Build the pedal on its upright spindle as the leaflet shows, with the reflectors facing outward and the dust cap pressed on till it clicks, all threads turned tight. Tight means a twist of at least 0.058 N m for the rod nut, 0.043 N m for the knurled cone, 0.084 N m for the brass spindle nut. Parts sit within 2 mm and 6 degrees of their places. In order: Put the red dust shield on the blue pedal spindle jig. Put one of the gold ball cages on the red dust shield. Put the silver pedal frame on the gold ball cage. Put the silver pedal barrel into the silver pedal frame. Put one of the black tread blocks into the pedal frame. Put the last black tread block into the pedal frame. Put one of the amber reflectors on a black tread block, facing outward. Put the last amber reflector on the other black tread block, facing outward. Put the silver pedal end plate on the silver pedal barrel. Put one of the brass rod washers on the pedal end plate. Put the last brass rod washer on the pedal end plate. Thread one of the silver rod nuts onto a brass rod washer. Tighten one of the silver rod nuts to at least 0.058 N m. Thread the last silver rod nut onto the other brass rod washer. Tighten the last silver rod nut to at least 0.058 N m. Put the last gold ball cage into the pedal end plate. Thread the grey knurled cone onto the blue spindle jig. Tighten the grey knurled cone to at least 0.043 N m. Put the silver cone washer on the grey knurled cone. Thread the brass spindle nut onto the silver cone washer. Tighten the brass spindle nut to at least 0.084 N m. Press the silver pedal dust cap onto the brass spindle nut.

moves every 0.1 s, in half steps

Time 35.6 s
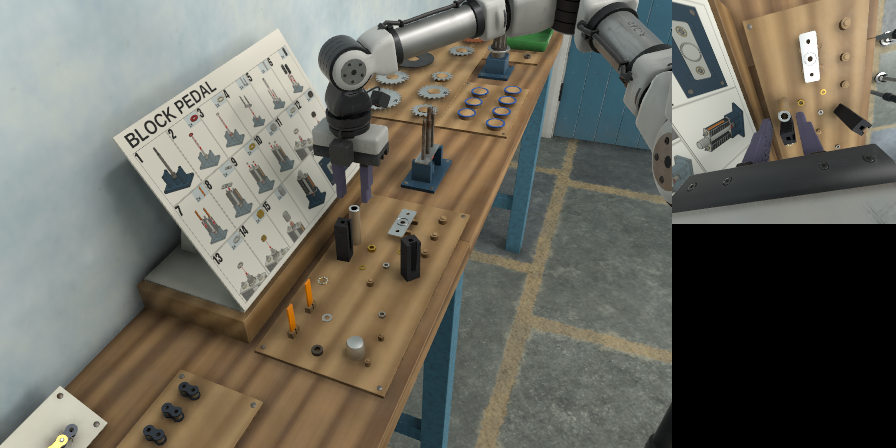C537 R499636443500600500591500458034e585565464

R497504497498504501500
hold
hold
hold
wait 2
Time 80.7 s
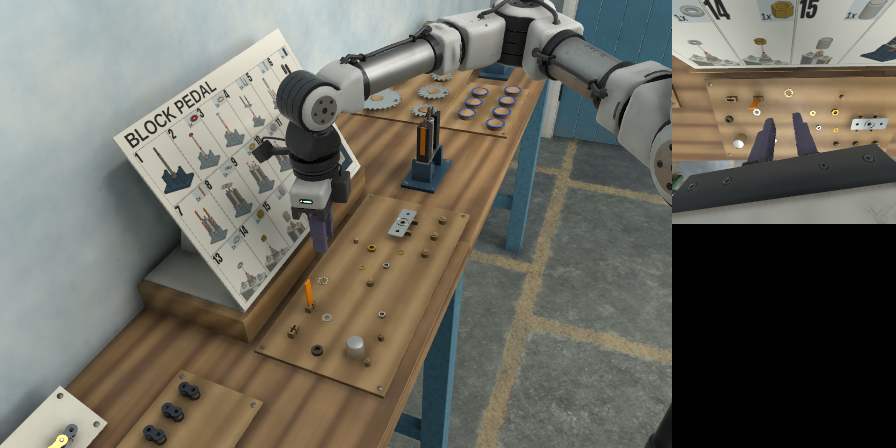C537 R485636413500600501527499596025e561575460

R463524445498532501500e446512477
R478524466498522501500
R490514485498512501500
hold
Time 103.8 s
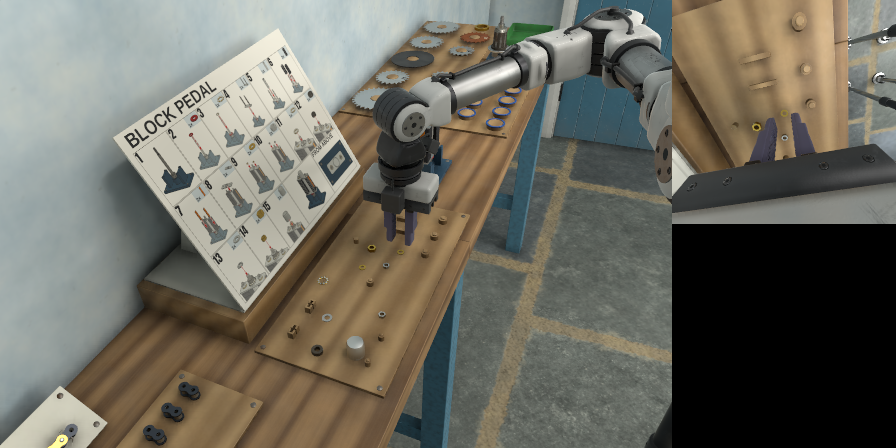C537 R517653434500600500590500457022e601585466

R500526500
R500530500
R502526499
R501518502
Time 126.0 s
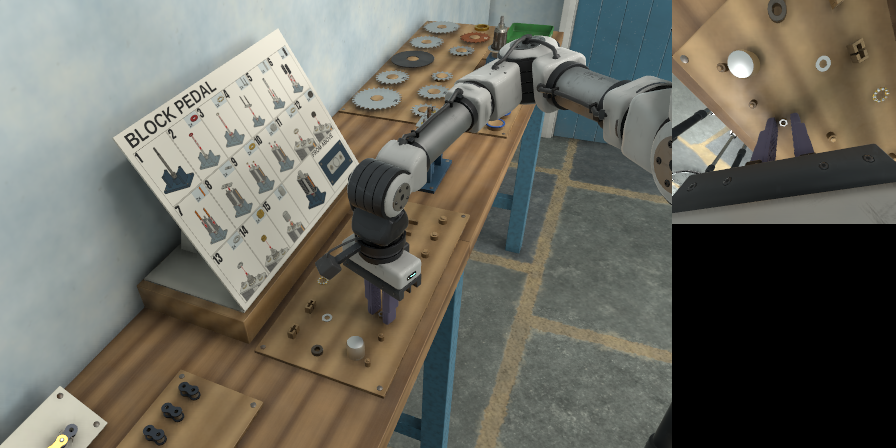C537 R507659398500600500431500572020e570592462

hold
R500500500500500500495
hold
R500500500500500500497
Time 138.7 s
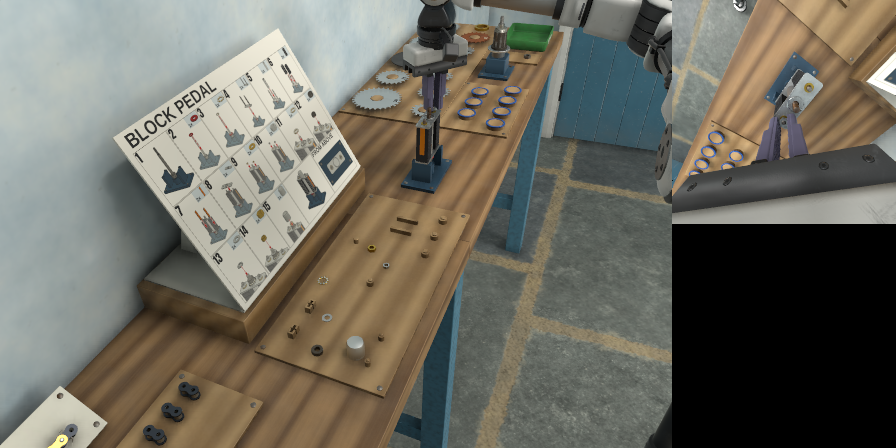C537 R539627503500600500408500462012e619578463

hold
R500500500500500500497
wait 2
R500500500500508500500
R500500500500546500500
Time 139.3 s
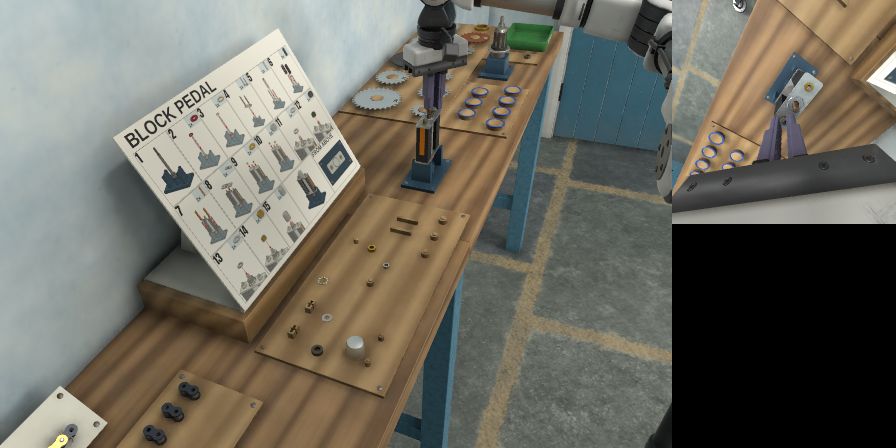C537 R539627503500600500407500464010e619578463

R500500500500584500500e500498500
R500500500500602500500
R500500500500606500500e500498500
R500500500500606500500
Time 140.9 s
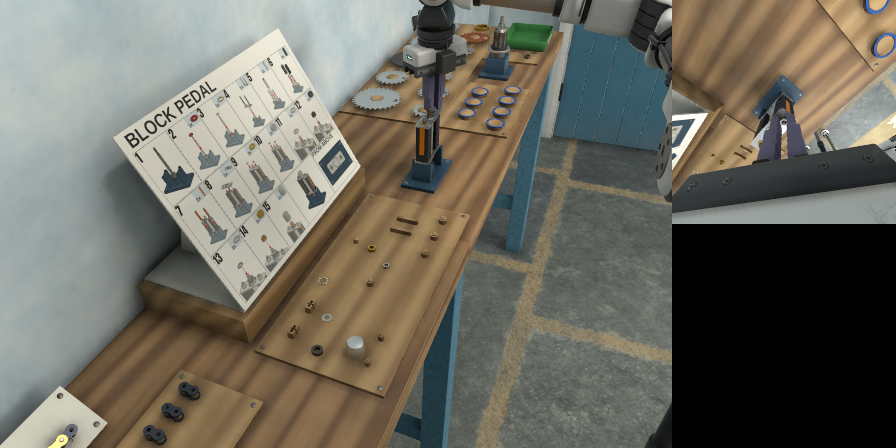C537 R539627503500600500593500538010e619576463

R500500500501606502500
R500500500500606500500e502494499
R500500500500608500500
R500500500500608500500e502494499
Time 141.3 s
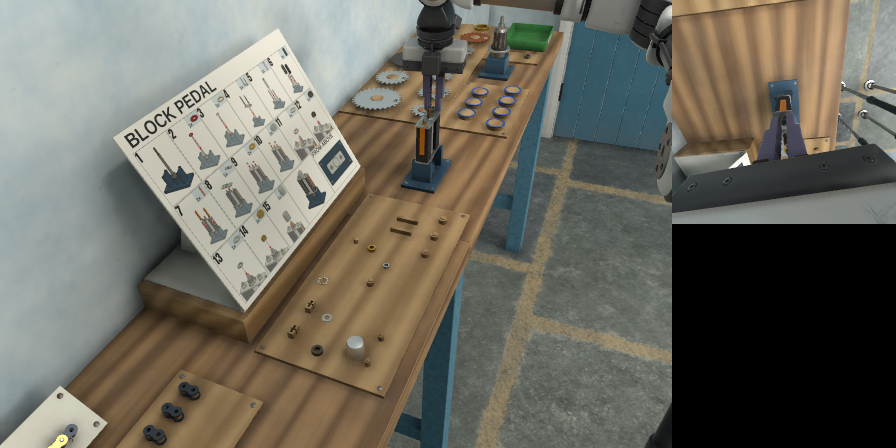C537 R539627503500600500591500459010e619575463

R500500500501606502500
R500500500501606502500e500494500
R500500500500606500500
R500500500500606500500e502492499
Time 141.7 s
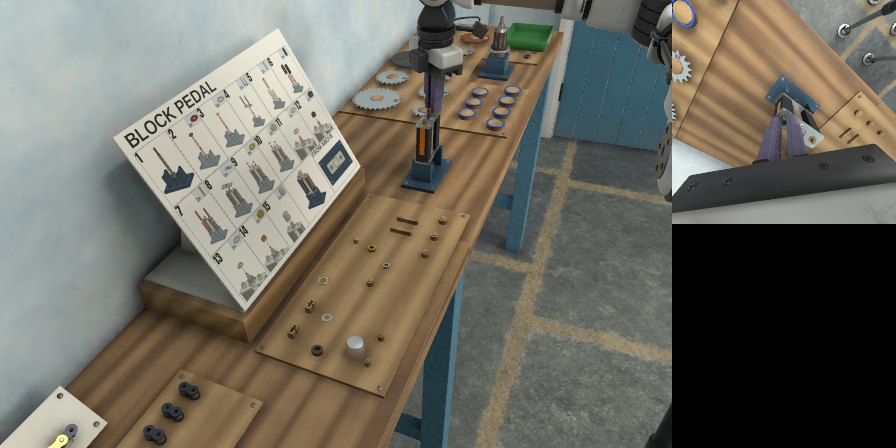C537 R539627503500600500533500406010e619574463

R500500500501598502507
R500500500501562502500
R500500500500522500500
hold
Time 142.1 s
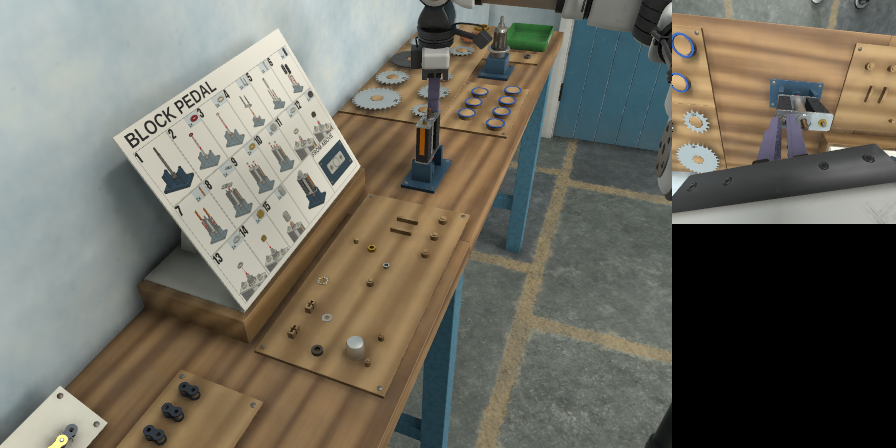C537 R539627503500600500486500401010e620574463

hold
hold
hold
hold
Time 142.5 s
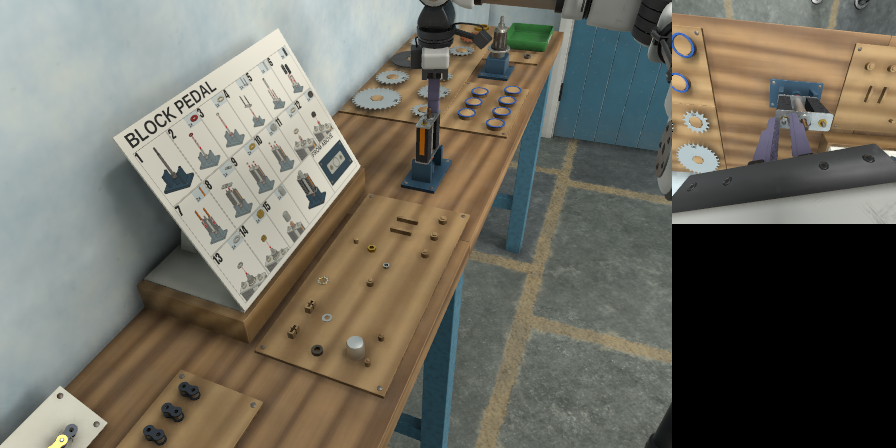C537 R539627503500600500487500401017e620573463

R500498500500492500500
R500498500500456500500e502494499
R500498500500416500500
R500498500500398500500
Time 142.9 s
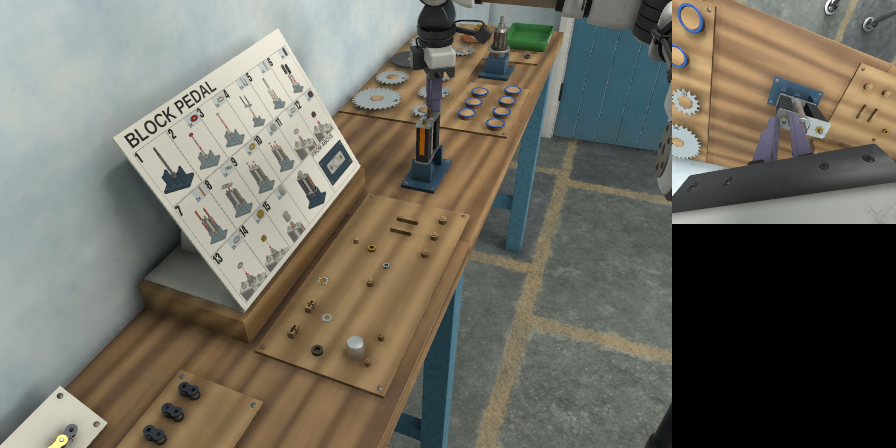C537 R539626503500600500519500402017e620573462

R500498500499394498500e500506500
R500500500499394498500
R500500500500394500500e500502500
R500500500500394500500
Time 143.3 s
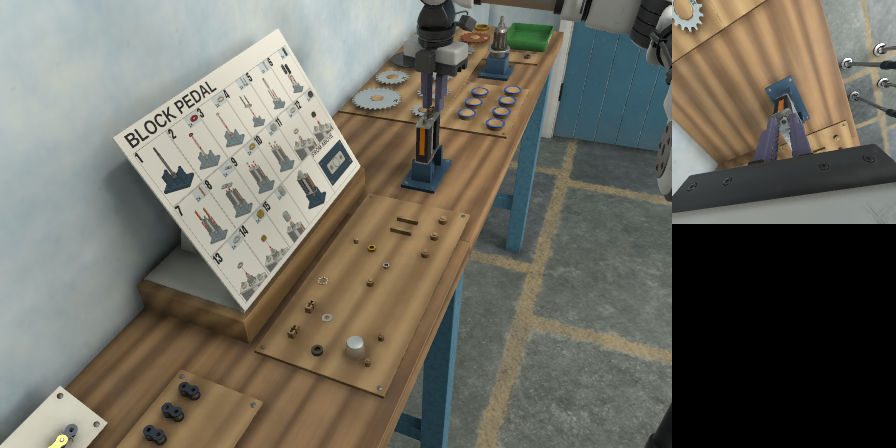C537 R539626503500600500584500446017e620575463

R500500500500394500500e498506501
R498500501500392500500
R500500500499392498500e500504500
R500500500499394498500
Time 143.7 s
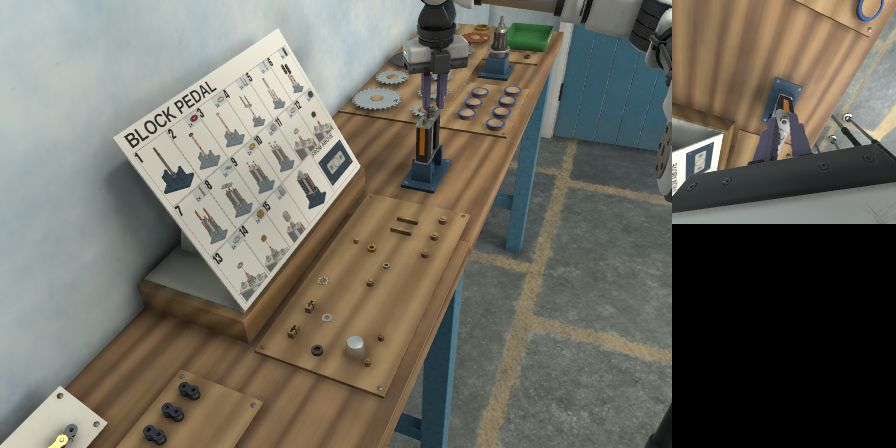C537 R539626503500600500599500514017e619576463

R500500500500394500500e500500500
R500502500500394500500
R500500500500394500500e500500500
R500500500500394500500
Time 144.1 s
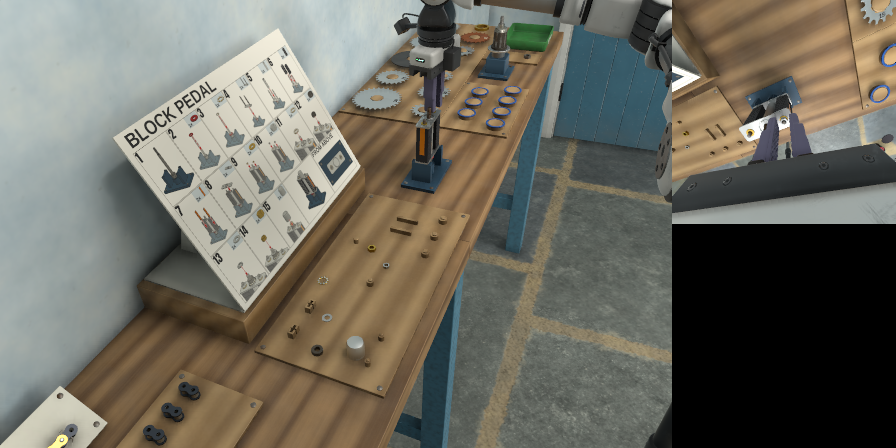C537 R539626503500600500551500586017e619577463

R500500500500394500500
R500500500500394500500e500500500
R500500500500394500500
R500500500502394499500
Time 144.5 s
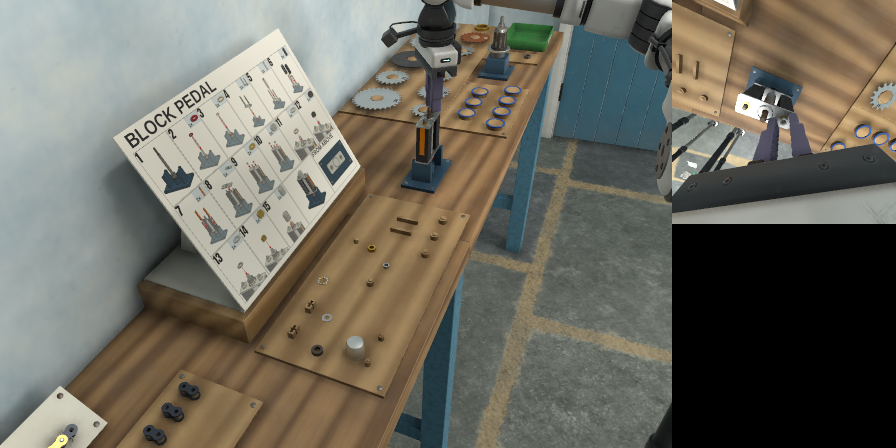C537 R539626503500600500473500596017e620577463

R500500500500394500500e500502500
R500500500499394498500
R500500500500394500500e500502500
R499500498500392500500
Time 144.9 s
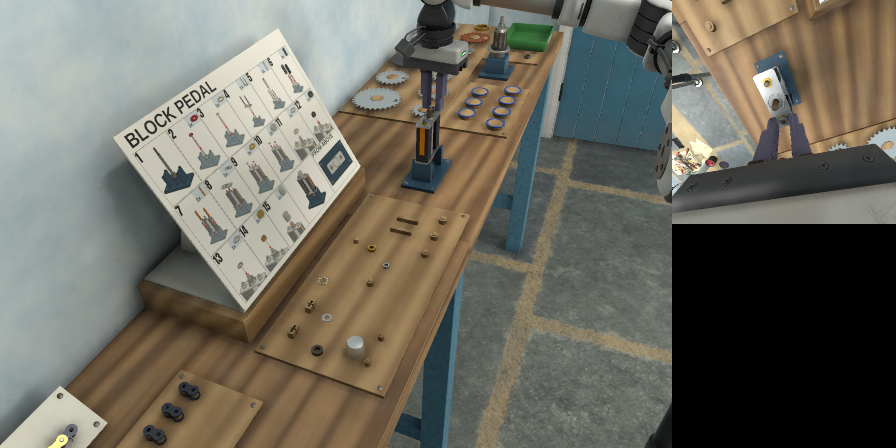C537 R539626503500600500417500556017e619578463

R500500500500394500500e500502500
R500502500500394500500
R501504502500400500500e500498500
R500502500500438500500
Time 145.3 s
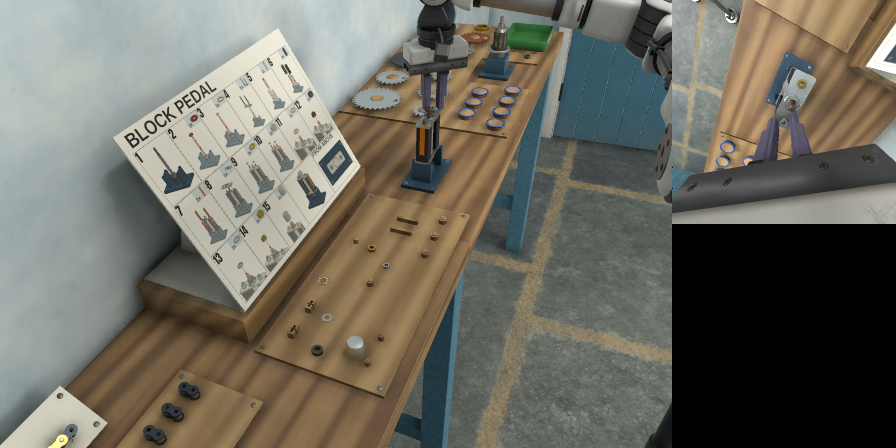C537 R539627503500600500404500471017e619579463

hold
R500500500500498500500
hold
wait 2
R500502500500500500495
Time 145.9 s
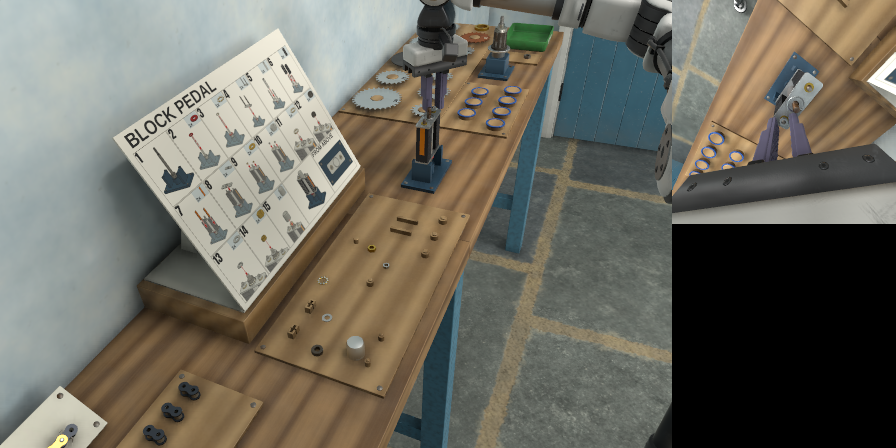C537 R539627503500600500407500462017e619578463

hold
hold
R500500500500500500496
R500498500500500500497
hold
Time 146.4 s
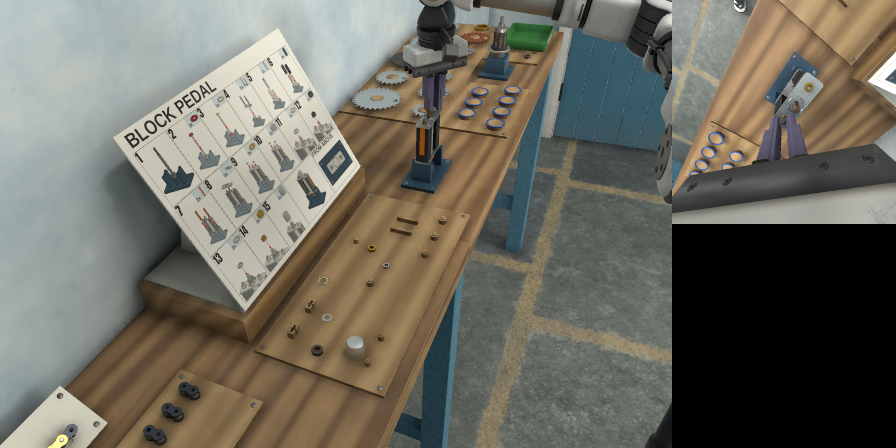C537 R539627503500600500407500462010e619579463

R500498500500508500497
R500498500500544500500
R500500500500584500500e500498500
R500500500500602500500
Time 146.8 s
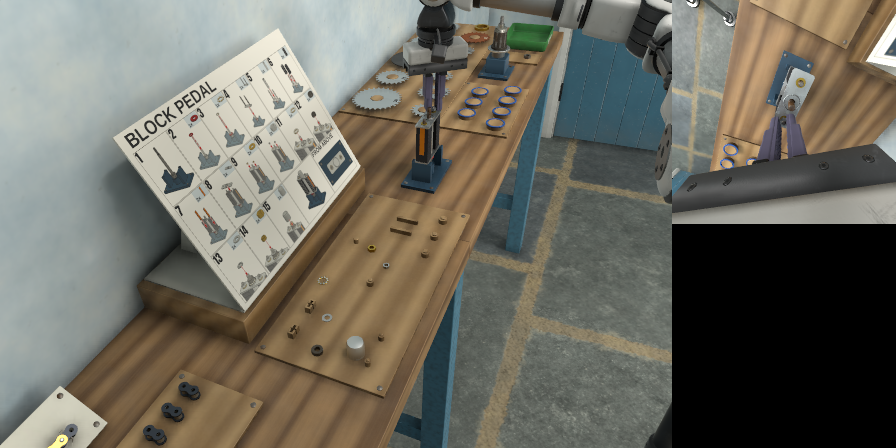C537 R539627503500600500400500494010e619579463

R500500500500606500500e500496500
R500500500500606500500
R500500500502606499500e502494499
R499500498502608499500
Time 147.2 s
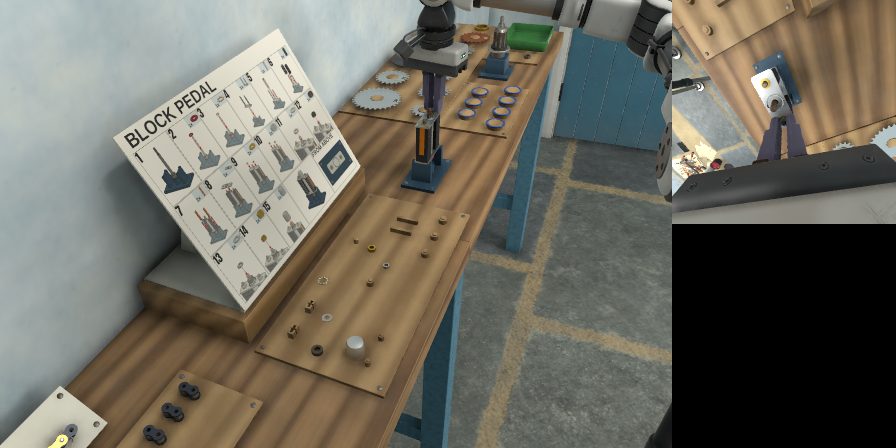C537 R539627503500600500426500568010e619578463

R499500498501608502500
R500500500501606502500e503496500
R500500500500606500500
R500500500500606500500e502492499
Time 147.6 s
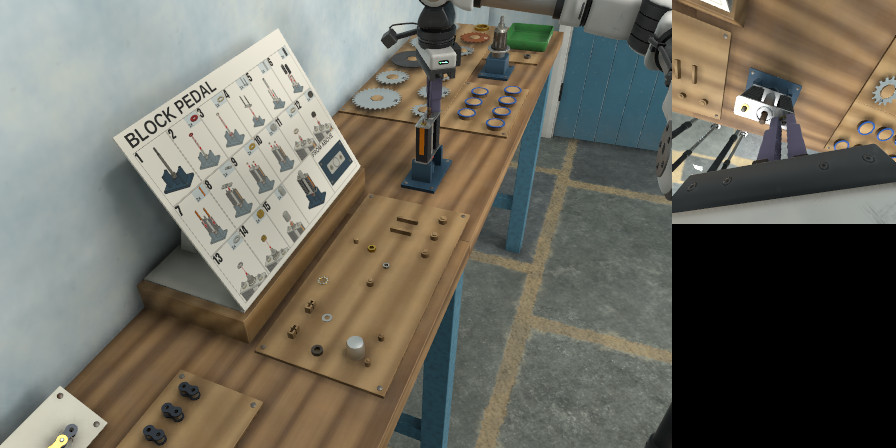C537 R539627503500600500498500600010e619578463

R500500500500606500500
R500500500500606500500
R498500501501606502500e500496500
R498500501501606502500
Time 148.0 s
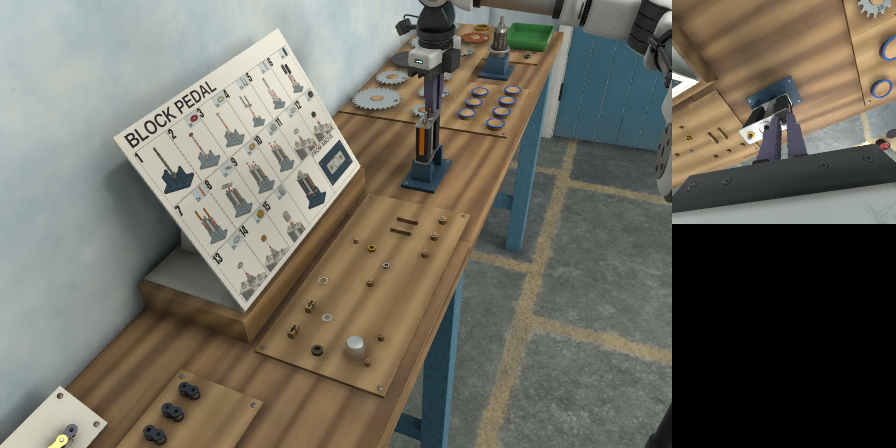C537 R539627503500600500571500571010e619577463

R500500500500606500500e502494499
R500500500500606500500
R500500500500606500500e500498500
R500500500501608502500
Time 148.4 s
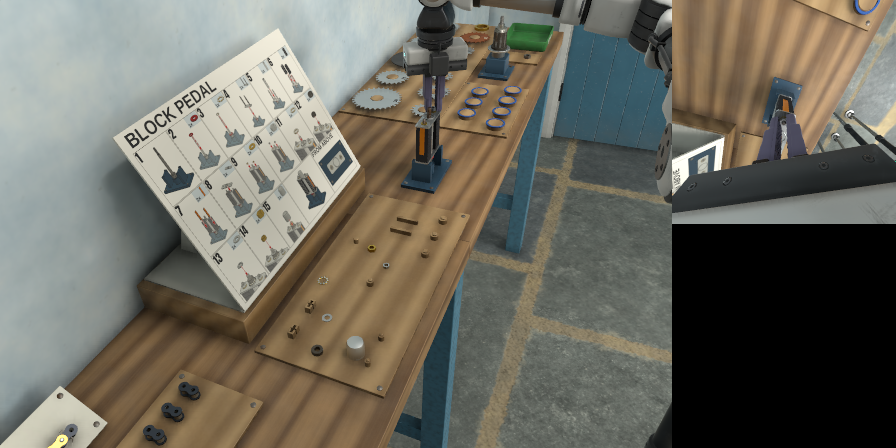C537 R539627503500600500600500498010e619576463

R500500500501608502500e500492500
R500498500500606500500
R500498500500606500500e502494499
R500498500501606502500
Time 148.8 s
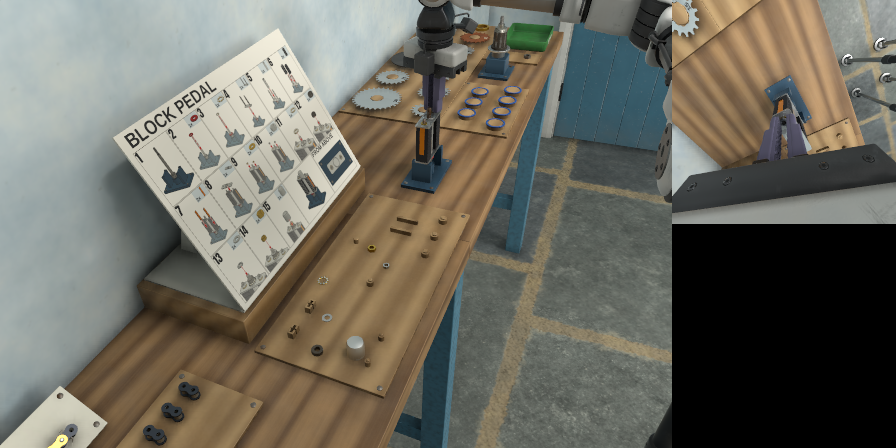C537 R539627503500600500568500426010e619575463

R500498500501606502500e500494500
R500500500500606500500
R500500500500600500507e502492499
R500498500500562500500
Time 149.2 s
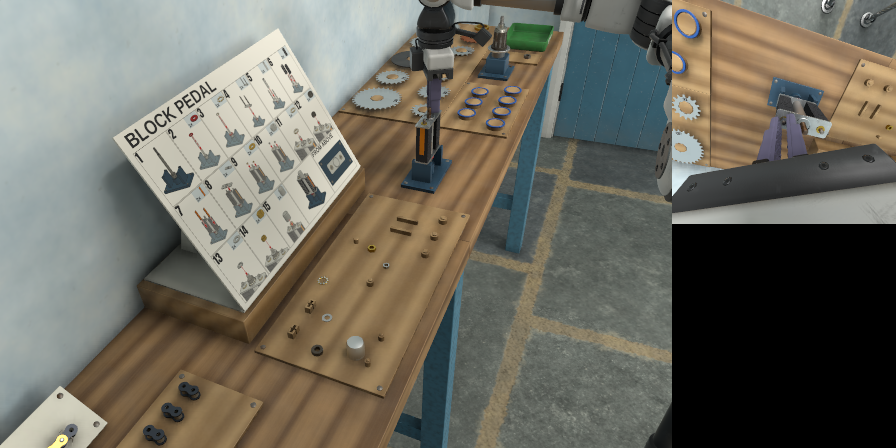C537 R539627503500600500505500400010e619574463

hold
R500498500500502500500
R500500500
hold
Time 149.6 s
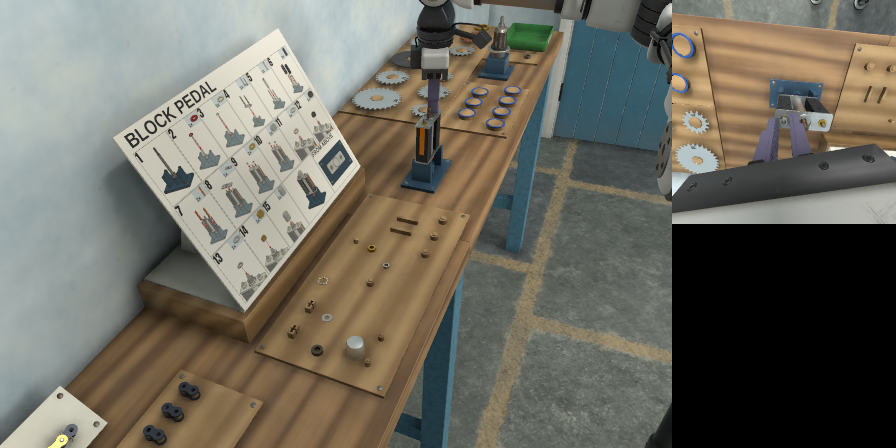C537 R539627503500600500487500401017e619574463

R500500500500492500500
R500498500500456500500
R500498500500416500500e502498499
R500498500500398500500
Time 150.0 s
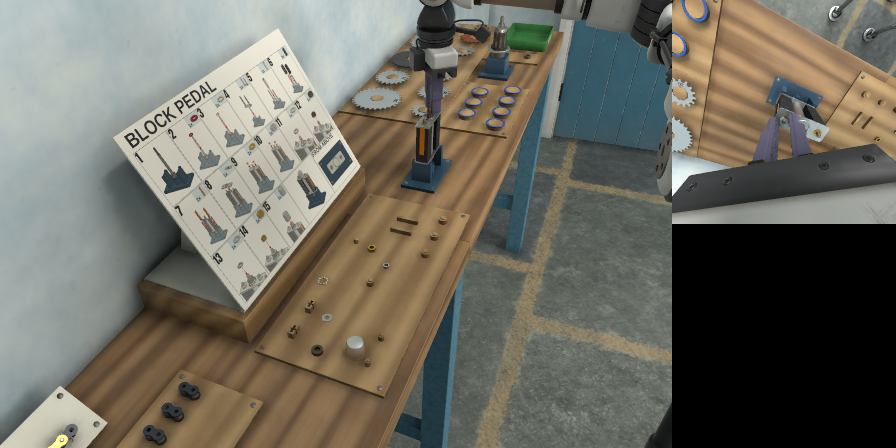C537 R539627503500600500529500404017e619574463

R500498500500394500500
R500500500500392500500e498504501
R500500500500394500500
R500500500500394500500
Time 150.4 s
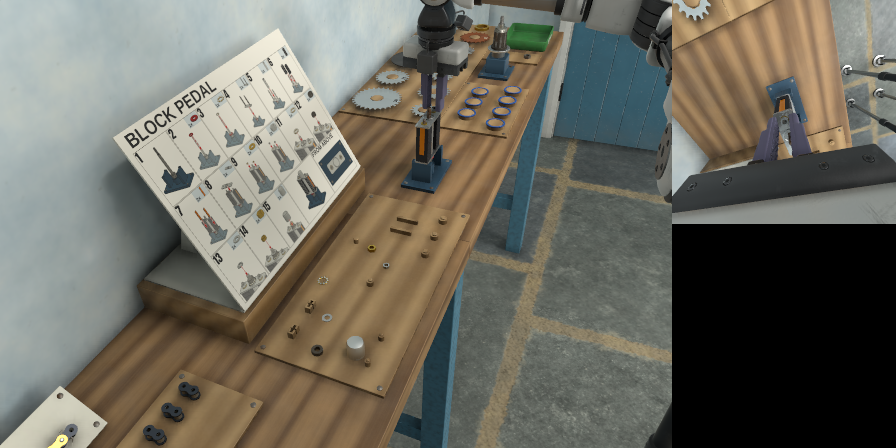C537 R539626503500600500589500454017e620575463

R500500500499394498500e500506500
R500502500499394498500
R500500500500394500500e500498500
R500500500500394500500
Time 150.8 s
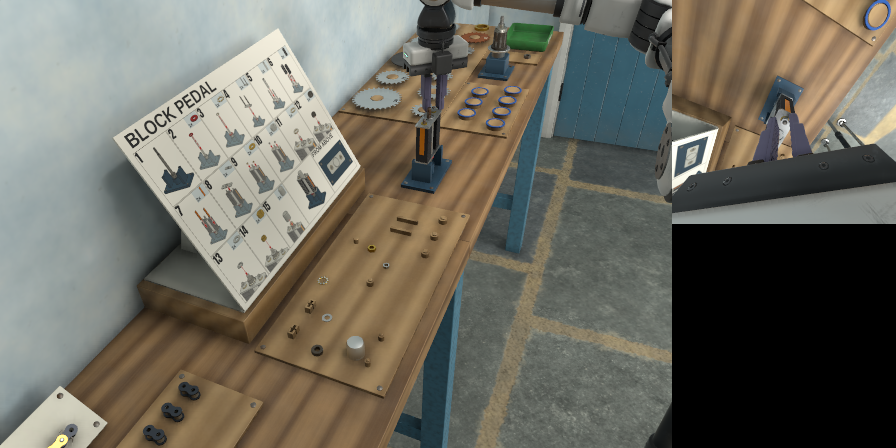C537 R539627503500600500595500533017e619576463

R500498500500394500500
R500500500500394500500e500500500
R500500500500392500500
R500500500500392500500
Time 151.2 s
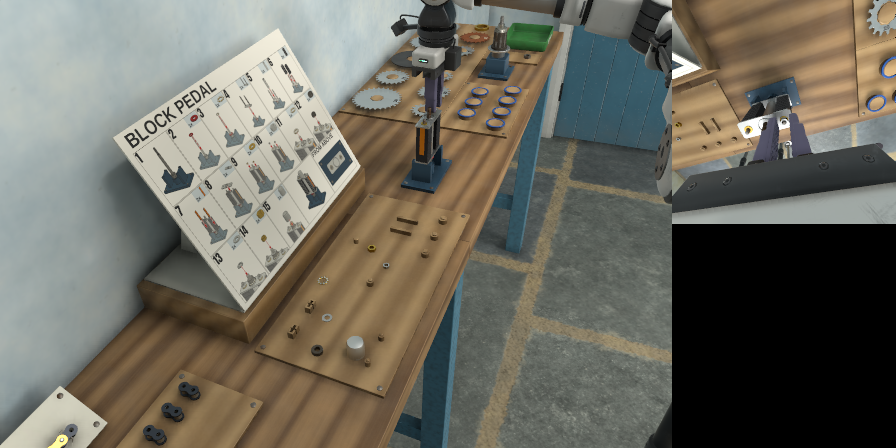C537 R539627503500600500541500591017e620577463

R500500500500394500500e500500500
R500500500502394499500
R500500500502394499500
R500500500499394498500e498502501
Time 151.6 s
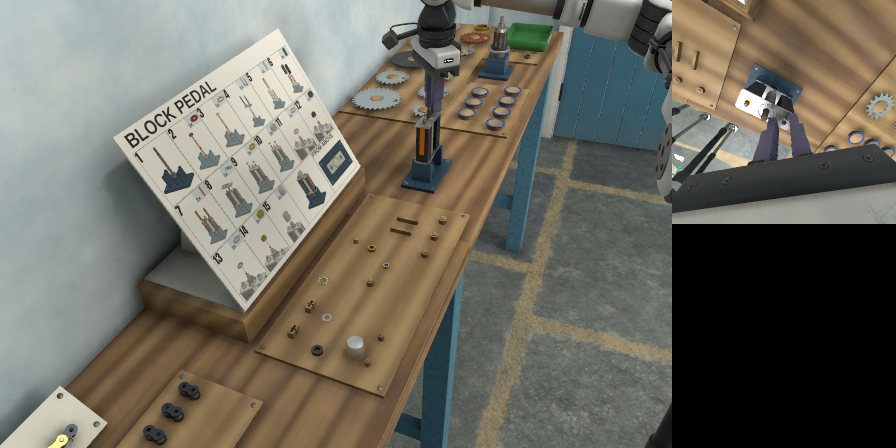C537 R539626503500600500463500593017e619578463

R500502500499394498500
R500502500500394500500e500500500
R500500500500394500500
R500498500500394500500e500500500
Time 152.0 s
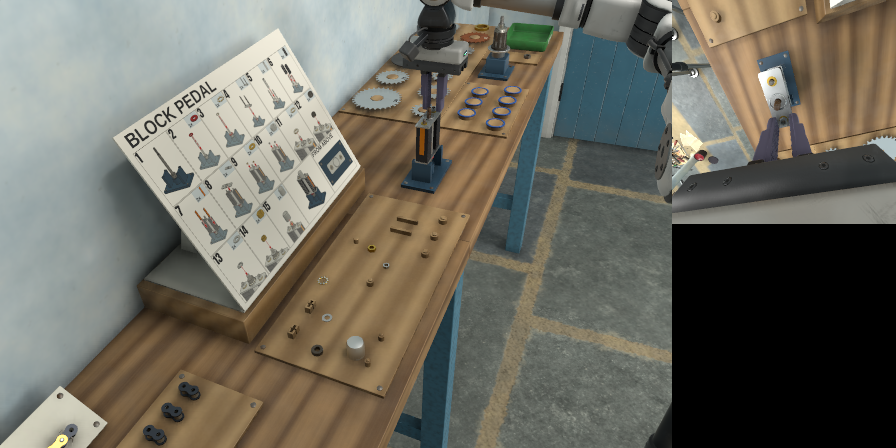C537 R539626503500600500408500538017e619578463

R500500500500394500500
R500502500500394500500e500502500
R500504500500400500500
R500502500500438500500
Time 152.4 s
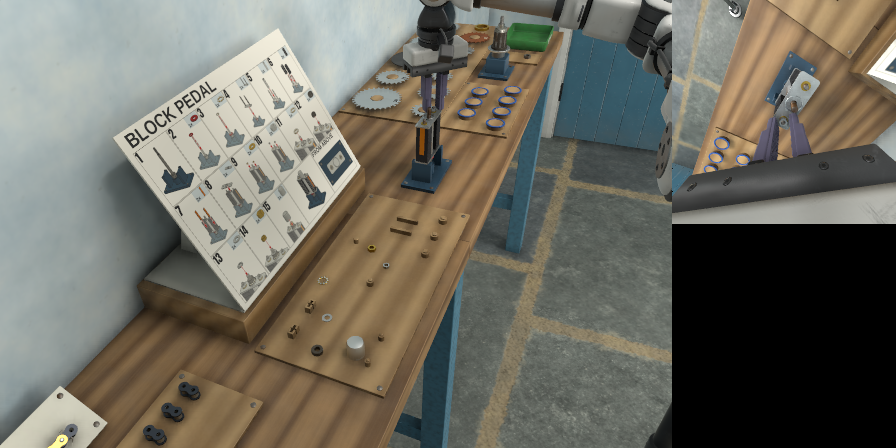C537 R539627503500600500404500471017e619579463

R500502500500478500500
R500500500
hold
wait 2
R500498500500500500495
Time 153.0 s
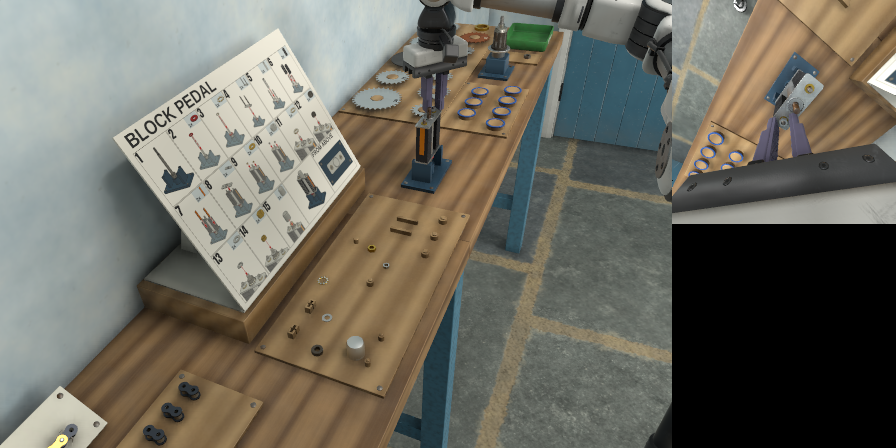C537 R539627503500600500408500462017e619580463

hold
hold
hold
hold
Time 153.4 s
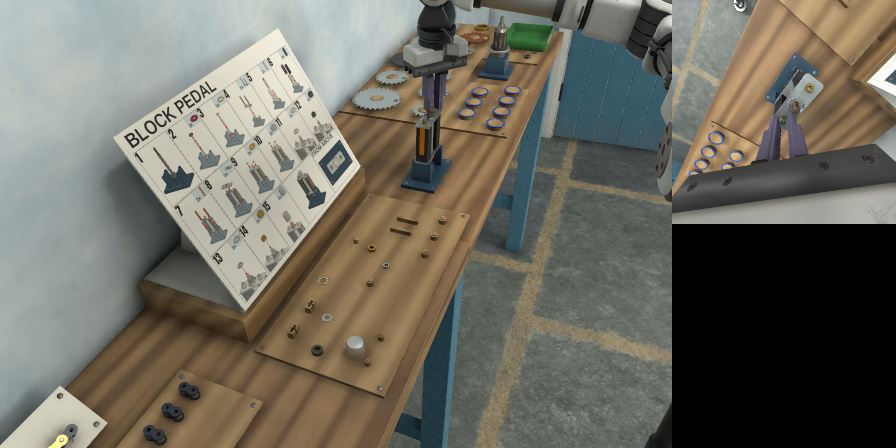C537 R539627503500600500408500462012e619579463

R500500500500500500497
hold
R500500500500500500497
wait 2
R500500500500508500500
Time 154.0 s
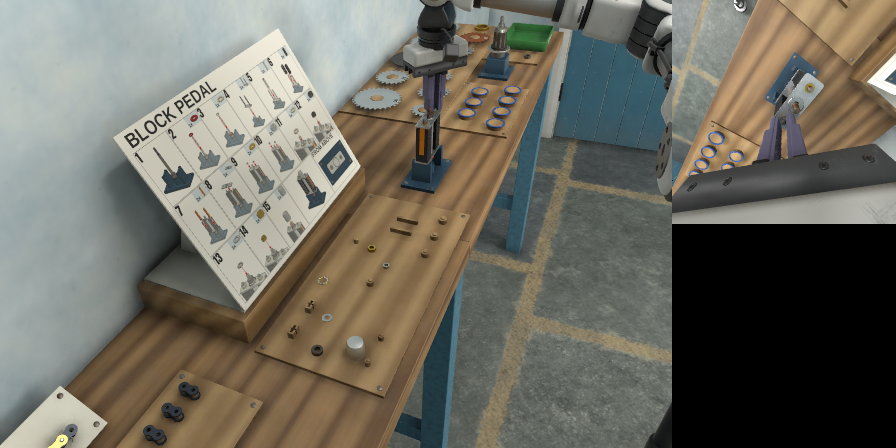C537 R539627503500600500407500463010e619579463

R500500500500546500500e500496500
R500500500500584500500
R500500500500602500500e500494500
R500500500500606500500
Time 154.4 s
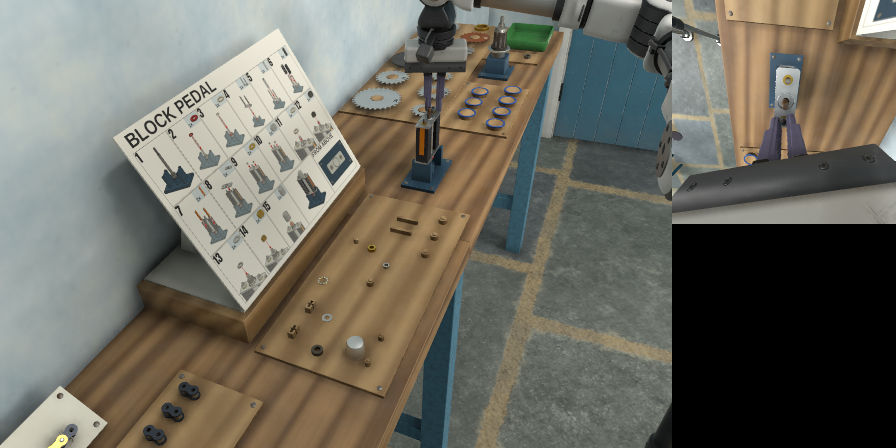C537 R539627503500600500401500514010e619579463

R500500500500608500500e500496500
R500500500500608500500
R500500500500606500500e502494499
R500500500500606500500
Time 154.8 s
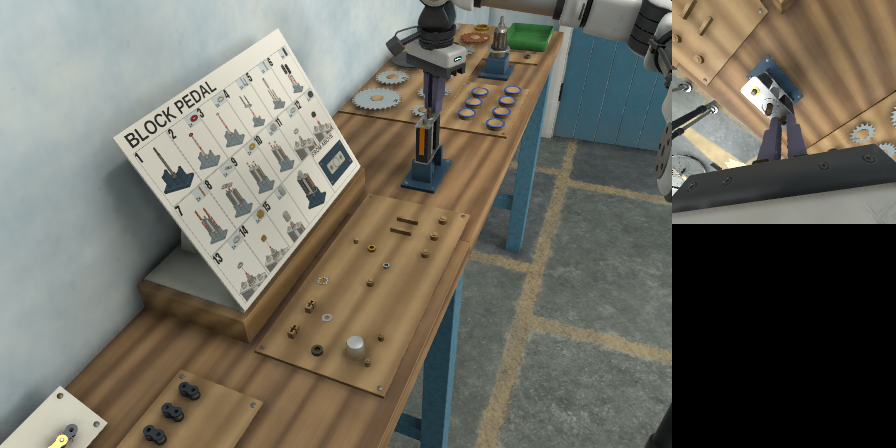C537 R539627503500600500442500581010e619578463

R500500500500606500500
R498500501500606500500e502494499
R500500500500606500500
R500500500500606500500
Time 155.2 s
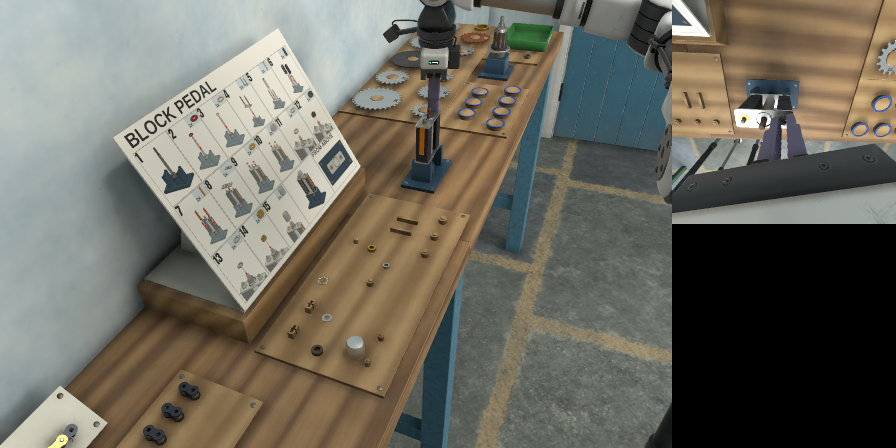C537 R539627503500600500528500596010e619578463

R500500500500606500500e500496500
R500500500500608500500
R500500500500608500500e500496500
R500500500501606502500
